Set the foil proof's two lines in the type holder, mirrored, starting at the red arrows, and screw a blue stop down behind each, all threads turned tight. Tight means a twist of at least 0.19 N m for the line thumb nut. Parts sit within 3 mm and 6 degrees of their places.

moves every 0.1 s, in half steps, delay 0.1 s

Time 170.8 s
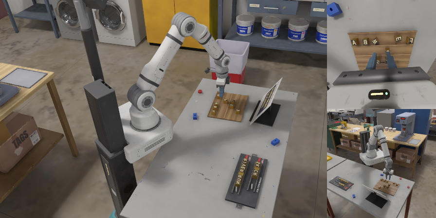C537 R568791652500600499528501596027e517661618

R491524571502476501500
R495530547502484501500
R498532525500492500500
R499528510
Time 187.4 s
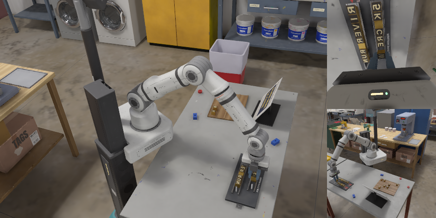C537 R581798495500600500591500458021e525675535

R499514502
R500508500
hold
R500500500
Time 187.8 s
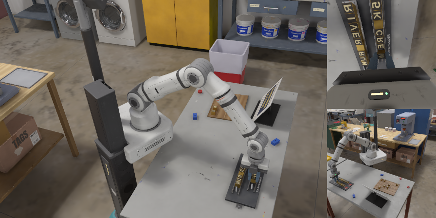C537 R581801495500600500591500458021e527677534

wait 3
R500502500
R500508500
R500514500
R500518500
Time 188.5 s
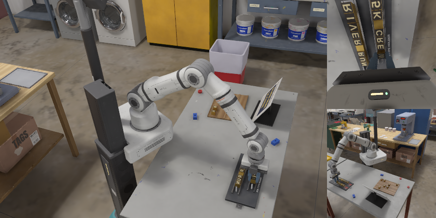C537 R581802495500600500591500458021e527677534

R499516502
R501514503
R503508503
R501504503
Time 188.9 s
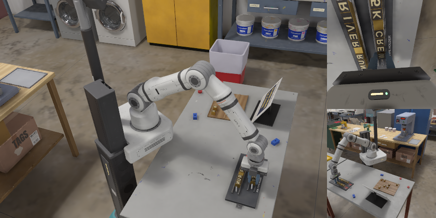C537 R581805495500600500591500458021e528679533

hold
hold
R500502500500500500510
R500502500500500500506
hold
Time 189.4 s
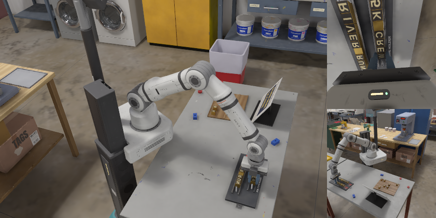C537 R581805496500600500591500458023e528679533

hold
R500494500
R500488500
R503472505500502500507
